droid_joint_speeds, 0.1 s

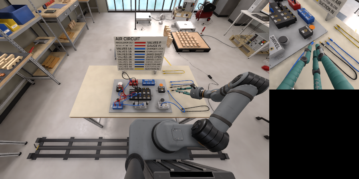R joints 91 -46 60 107 67 57 -52, 477 -261 98, 56 49 -67, 79 -7 61, 18. Torso joints 853. Base. Head 0 57. Camera 10 169 841, 54 0 -84, 0 -100 0

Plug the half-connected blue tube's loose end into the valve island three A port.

[-0.01, -0.14, 0.21, 0.03, 0.45, -0.07, -0.28, 0.86, 0.000, 0.000, 0.000, 0.00, 0.00, 0.00]
